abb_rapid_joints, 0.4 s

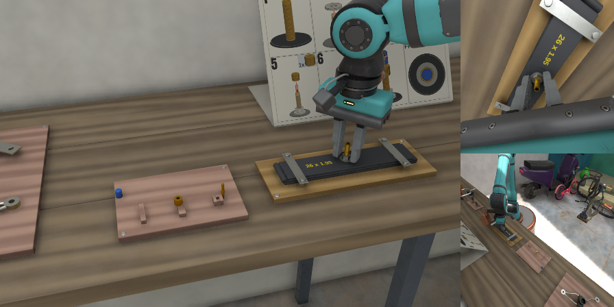R joints -20 -4 114 0 70 92, 561 186 43, 0 0 -100, 95 31 -1, 21. Camera 151 756 504, 65 -50 -57, -61 -79 -1
MoveAbsJ [-20.4,-4.1,114.4,-0.2,69.9,92.4], vmax, fine, tool0;
g_MoveTo 21.1;

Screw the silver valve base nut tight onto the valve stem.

MoveAbsJ [-20.3,-4.2,114.6,0.1,69.5,33.9], vmax, fine, tool0;
